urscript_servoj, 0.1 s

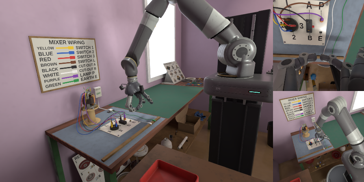R joints 60 37 -9 112 0 41 89, 251 -444 93, -1 6 -100, -100 -9 1, 8, tips 0 -17 157, 30 125 157, 0 14 160, -30 125 157. Torso joints 791. Base. Camera 865 135 424, -71 -66 -25, -67 74 -7
servoj([1.0405, 0.6432, -0.1559, 1.9545, -0.0061, 0.7230, 1.5477])
rq_move(241)
set_thumb([0.000, -0.017, 0.157])
set_index([0.030, 0.125, 0.157])
set_middle([0.000, 0.014, 0.160])
set_ring([-0.030, 0.125, 0.157])
set_torso([0.791])
set_base([0.000, 0.000, 0.0000])

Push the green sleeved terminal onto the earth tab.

servoj([1.1054, 0.6572, -0.1520, 1.9691, -0.0233, 0.8414, 1.4552])
set_ring([-0.030, 0.124, 0.157])
set_base([0.000, 0.000, -0.0001])
